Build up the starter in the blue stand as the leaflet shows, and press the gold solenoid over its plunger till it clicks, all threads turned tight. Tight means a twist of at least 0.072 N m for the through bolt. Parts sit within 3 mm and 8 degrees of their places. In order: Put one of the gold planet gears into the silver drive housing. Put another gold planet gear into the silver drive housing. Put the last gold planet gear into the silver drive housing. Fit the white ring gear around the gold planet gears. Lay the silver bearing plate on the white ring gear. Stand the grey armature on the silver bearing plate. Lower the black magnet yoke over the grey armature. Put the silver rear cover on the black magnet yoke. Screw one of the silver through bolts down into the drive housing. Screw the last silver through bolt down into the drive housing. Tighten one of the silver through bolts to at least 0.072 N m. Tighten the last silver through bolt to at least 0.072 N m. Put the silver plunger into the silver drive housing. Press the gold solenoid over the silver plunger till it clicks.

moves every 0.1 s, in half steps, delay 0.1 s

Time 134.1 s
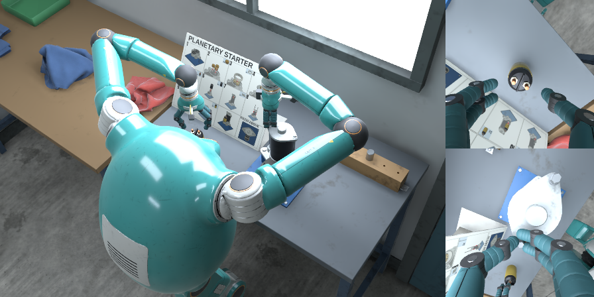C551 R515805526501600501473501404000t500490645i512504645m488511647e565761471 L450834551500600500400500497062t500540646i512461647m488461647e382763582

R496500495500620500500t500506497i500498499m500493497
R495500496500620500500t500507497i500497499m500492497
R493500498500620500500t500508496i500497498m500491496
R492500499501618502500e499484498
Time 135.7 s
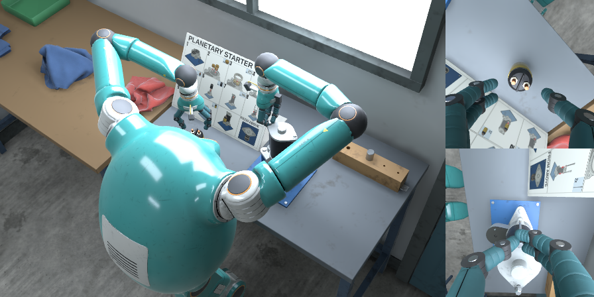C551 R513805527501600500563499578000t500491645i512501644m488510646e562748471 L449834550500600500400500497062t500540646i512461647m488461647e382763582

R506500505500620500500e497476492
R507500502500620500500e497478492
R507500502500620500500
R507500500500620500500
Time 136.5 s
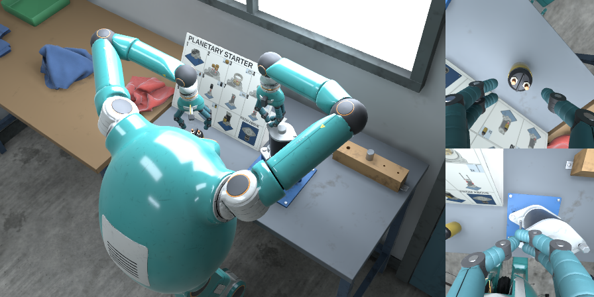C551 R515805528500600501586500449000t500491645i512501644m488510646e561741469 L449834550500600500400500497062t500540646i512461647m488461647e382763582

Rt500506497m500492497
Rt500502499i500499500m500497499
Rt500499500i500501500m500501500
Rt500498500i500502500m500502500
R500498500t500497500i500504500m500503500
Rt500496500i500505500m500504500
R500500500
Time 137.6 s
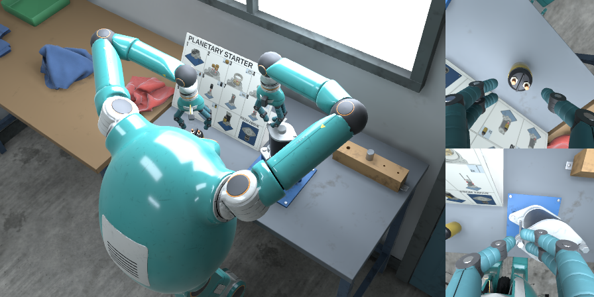C551 R515804528500600501587500451010t500485645i512510645m488515647e561741469 L450834551500600500400500497062t500540646i512461647m488461647e382763582

R496502501500384500500i500503501
R493500500502380499500
R493502498500380500500
R495498496500380500500e504514505
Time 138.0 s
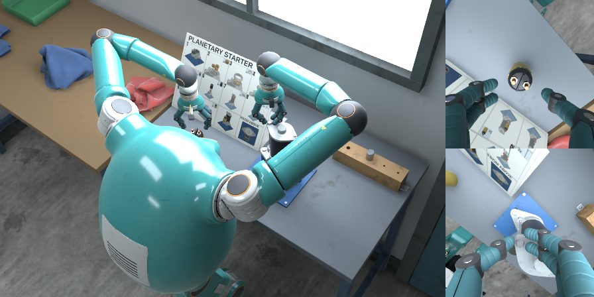C551 R514805528500600501597500526013t500484646i512514646m488515647e562744470 L449834551500600500400500497062t500540646i512461647m488461647e382763582

R498500497500382500500
R496500495500382500500
R498498494500380500500
R501500494500380500500e503514498
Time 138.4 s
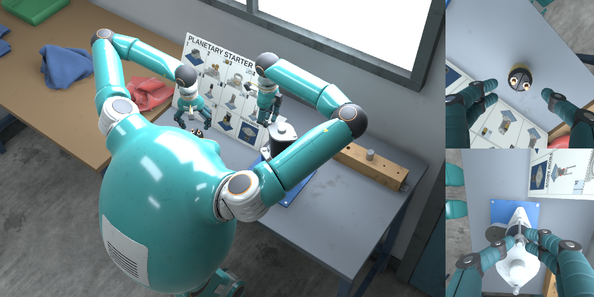C551 R513804527500600501541499591014t500484646i512514646m488515647e563748471 L450834551500600500400500497062t500540646i512461647m488461647e382763582

R501502494500380500500
R501500494500380500500
R502504496500382500500
R505500496500382500500e506512498
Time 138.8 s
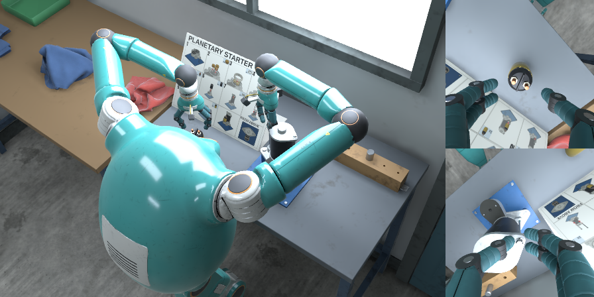C551 R513805526500600500455500589014t500484646i512514646m488515647e563752471 L449834550500600500400500497062t500540646i512461647m488461647e382763582

R505500496500380500500
R505498496500380500500
R504498499500380500500
R506502501500380500500e502512499
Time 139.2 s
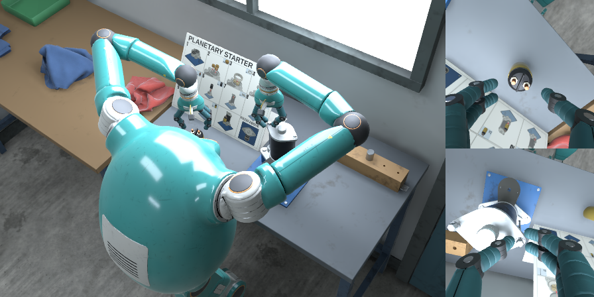C551 R514804525500600501402500522014t500484646i512515646m488515647e565755470 L450834551500600500400500497062t500540646i512461647m488461647e382763582

R506502501500380500500
R505500504500380500500t500505500i500496500m500496500
R504502505500380500500t500506500m500495500
R504500505502382499500t500506500i500495500m500495500
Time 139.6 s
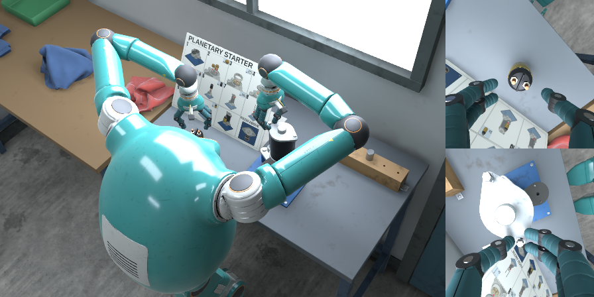C551 R515805525500600500421500438012t500485646i512514646m488514647e565759471 L449834550500600500400500497062t500540646i512461647m488461647e382763582

R504500505500380500500t500501499i500495500m500495500e500508503
R501500504500380500500i500495500m500499499
R499500506500380500500i500495500m500500499
R499502506500388500500t500502500i500499500m500497499
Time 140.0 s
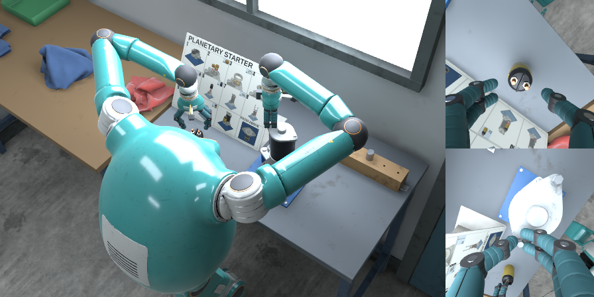C551 R515804526500600500498500400004t500489646i512508647m488511647e565761471 L449834550500600500400500497062t500540646i512461647m488461647e382763582

R500502503500430500500t500507498i500498498m500494498
R501500502500482500500t500510496i500496497m500491497
R502500499500546500500m500491497e504490495
R502500496500594500500t500505498i500499500m500493498
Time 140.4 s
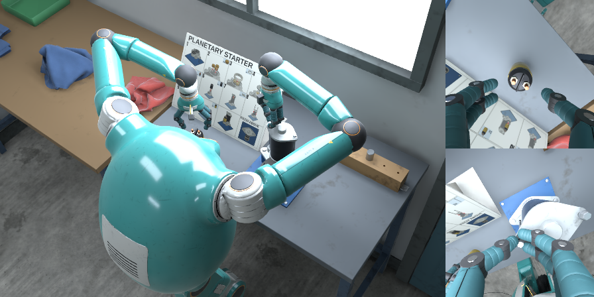C551 R515805527500600500548500412001t500490645i512505645m488511647e564763473 L449834551500600500400500497062t500540646i512461647m488461647e382763582

R502500493500614500500t500504499i500502501
R500500493500618500500t500504498i500501500m500492497
R496500495500620500500t500506498
R496500495500620500500t500507497i500498499m500491497e501482494
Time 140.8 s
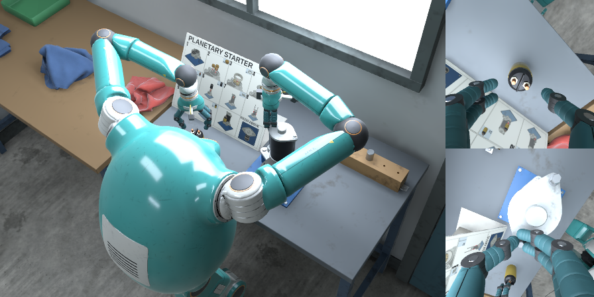C551 R516805526500600501473501404000t500491645i512504645m488511647e565761471 L450834551500600500400500497062t500540646i512461647m488461647e382763582

R495500496500620500500t500508496i500498499m500491496
R493500498500620500500t500508496i500497499m500490496
R493500498500620500500
R492500499498620501500e497482500
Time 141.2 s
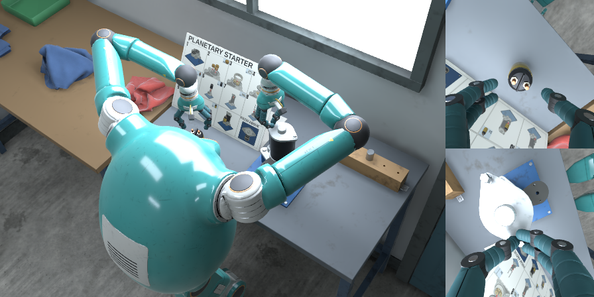C551 R515805525501600501408501460000t500491644i512503644m488510647e565758470 L450834550500600500400500497062t500540646i512461647m488461647e382763582

R491500501498620501500m500490496
R492500503500620500500
R494500505500618500500
R495500506501618502500e496482501
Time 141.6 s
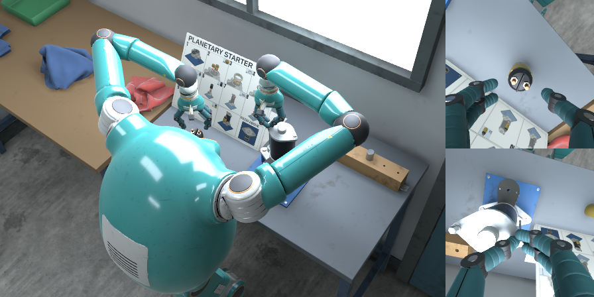C551 R514805525501600500411500546000t500491645i512502644m488510647e564754470 L450834550500600500400500497062t500540646i512461647m488461647e382763582

R495500506500620500500e494480499
R496500508500620500500e494482502
R499500508500620500500e494482502
R500504507500620500500t500507497i500500501m500493497
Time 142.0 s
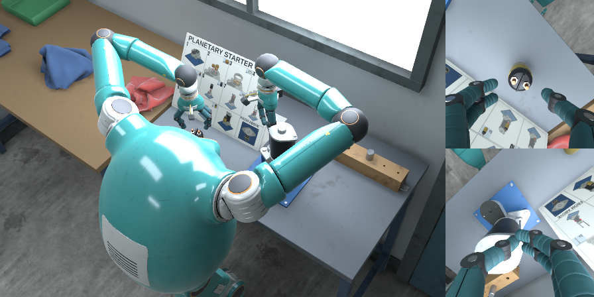C551 R513804526500600500479500598000t500491644i512502643m488509647e563750471 L450834551500600500400500497062t500540646i512461647m488461647e382763582

R503502508500620500500t500506498i500501501
R503502508500620500500
R505502506500620500500e496480495
R505502504500620500500
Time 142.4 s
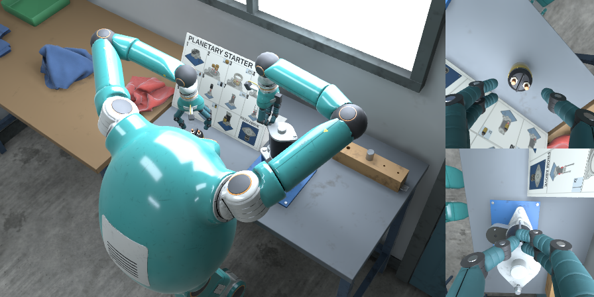C551 R513804527500600500563500578000t500491645i512502644m488509647e562748471 L449834550500600500400500497062t500540646i512461647m488461647e382763582

R505502504500620500500
R507502502500620500500
R506502501500620500500
R504502499500612500500e497478492
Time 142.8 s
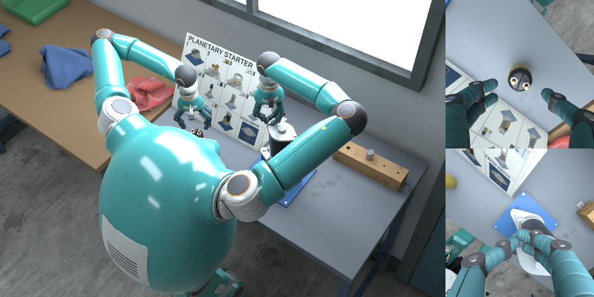C551 R514804528500600500600500500000t500492644i512503644m488510647e561744470 L449834550500600500400500497062t500540646i512461647m488461647e382763582

R504502499500570500500
R503502500500526500500
hold
hold
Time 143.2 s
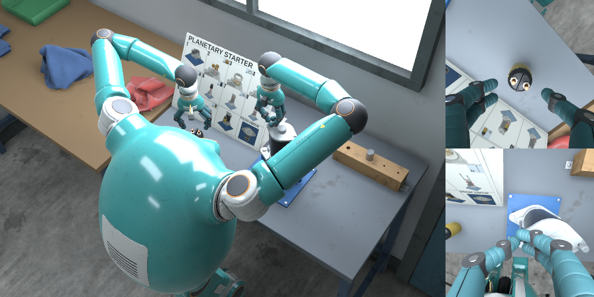C551 R515804528500600501586501449000t500492644i512503644m488510647e561741469 L449834550500600500400500497062t500540646i512461647m488461647e382763582

Rt500504498m500493497
R500500500t500501499m500498499
Rt500499500i500501500m500501500
Rt500498500i500503500m500502500
Rt500497500i500504500m500503500
Rt500496500i500505500m500504500
Rt500494501i500508502m500504500
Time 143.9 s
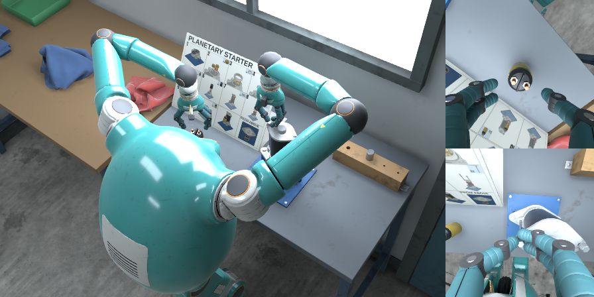C551 R515804528500600501586500449003t500489644i512506644m488513647e561741469 L450834551500600500400500497062t500540646i512461647m488461647e382763582

Rt500496501i500507502m500502500
R500500500500492500500i500506502
R498500501500450500500m500499500
R496500501500406500500t500499500i500502500
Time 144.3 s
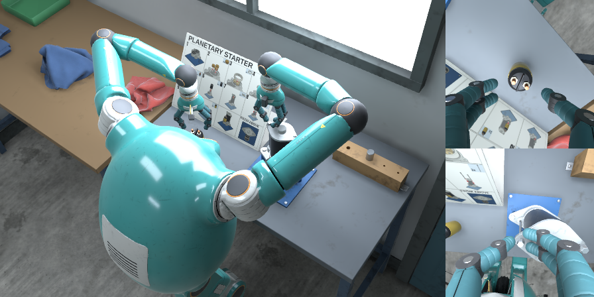C551 R515804528500600501589500455012t500485645i512513646m488516647e561741469 L450834551500600500400500497062t500540646i512461647m488461647e382763582

R496500501500386500500 L500500500
R493500500502382499500i500501500e502514506
R494500499502380499500
R495500496500380500500
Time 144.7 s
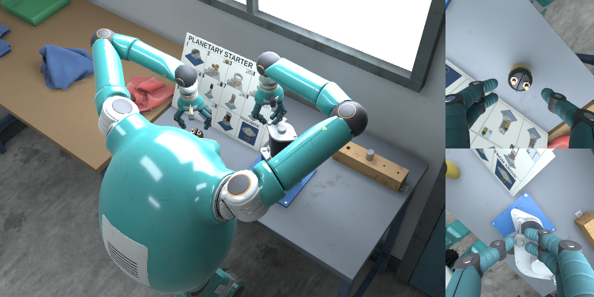C551 R513804528500600501593499536013t500484645i512514646m488515647e562745470 L450834551500600500400500497062t500540646i512461647m488461647e382763582

R496502495500380500500
R496502495500382500500e503514500
R498500494500382500500
R498498494500380500500
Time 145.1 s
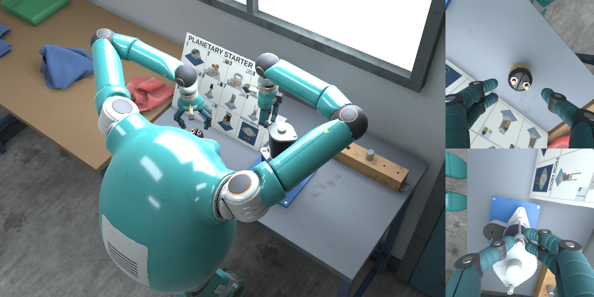C551 R513804527500600501531499595013t500484645i512514646m488515647e563749471 L450834551500600500400500497062t500540646i512461647m488461647e382763582

R501502494500380500500
R502500496500380500500e504514499
R504500495500380500500
R504500495500380500500
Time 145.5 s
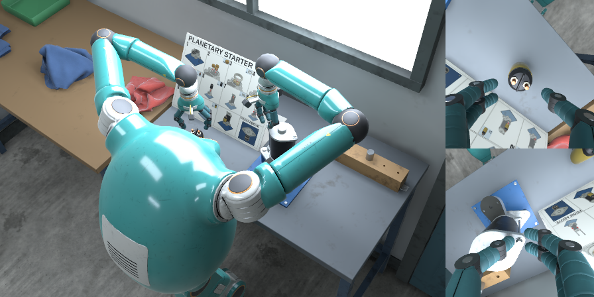C551 R513804526500600501446499584013t500484645i512514646m488515647e564752471 L450834551500600500400500497062t500540646i512461647m488461647e382763582

R505502496500380500500
R504500499502380499500e503512500
R504500499502382499500
R506500501500382500500
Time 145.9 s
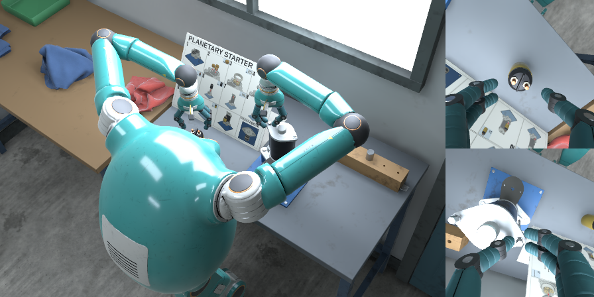C551 R514804525500600501401500511013t500484645i512514646m488515647e564756470 L450834551500600500400500497062t500540646i512461647m488461647e382763582

R506500501500380500500
R507500502500380500500t500504500i500496500m500495500e501510502
R505500504500380500500m500494500
R504500505502380499500t500504500i500495500m500494500
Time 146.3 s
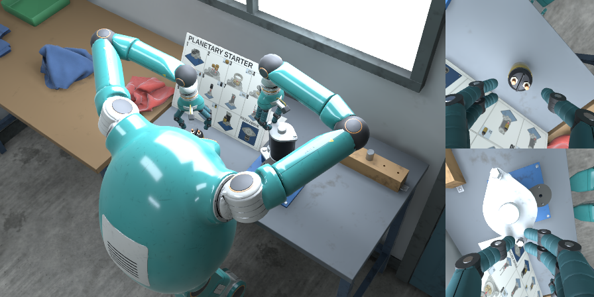C551 R515804525500600500429500430010t500486645i512513647m488513647e565759470 L450834551500600500400500497062t500540646i512461647m488461647e382763582

R502502506502380499500t500504500i500495500m500499499
R502502506500380500500t500504500i500495500m500500499e496510505
R502502506500382500500t500502500i500495500
R499500506500390500500i500499499m500497499
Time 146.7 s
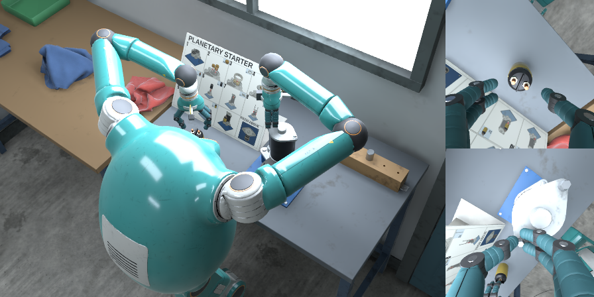C551 R516804527500600501509501400003t500490645i512508647m488512647e565762472 L449834551500600500400500497062t500540646i512461647m488461647e382763582

R498502504500430500500t500504498i500498498m500493498
R500500500500482500500t500508496i500495497m500490497
R500502497500544500500t500509495m500490496
R501502494500592500500t500509496i500496498m500490496e502486493
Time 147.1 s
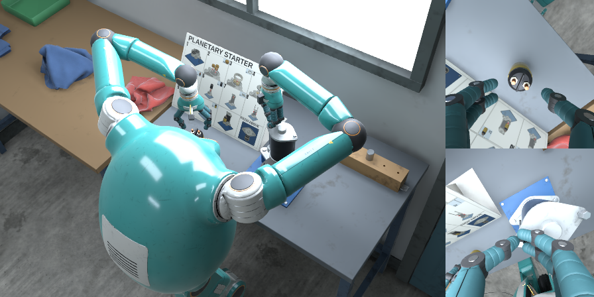C551 R515804527500600500543500410000t500491645i512504644m488510647e564763472 L449834550500600500400500497062t500540646i512461647m488461647e382763582

R501500494500614500500
R498500494500620500500t500507497
R496502495500620500500
R496502495500620500500i500498500
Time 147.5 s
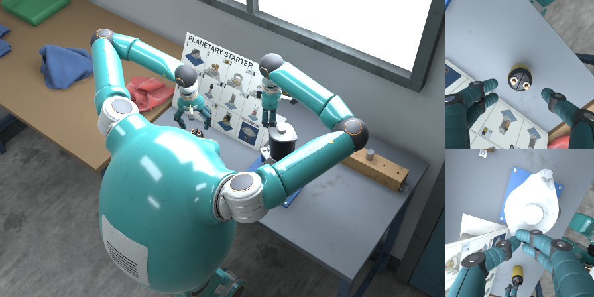C551 R515804526500600501462501407000t500493644i512502644m488510646e565761471 L450834550500600500400500497062t500540646i512461647m488461647e382763582

R495502496498620501500t500504498i500499500m500492497e500482497
R493502498498620501500
R492502499500620500500t500503500i500501501m500494498
R493502500500620500500
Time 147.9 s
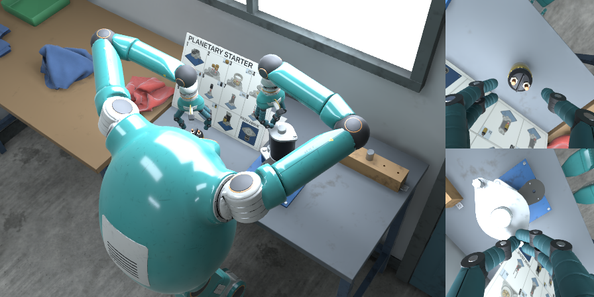C551 R515804525500600501404500471000t500492644i512502644m488510646e565758470 L450834550500600500400500497062t500540646i512461647m488461647e382763582

R492502503500620500500t500503499i500502500m500495498
R492502503498618501500e496482501
R494502505500618500500
R495502506500620500500
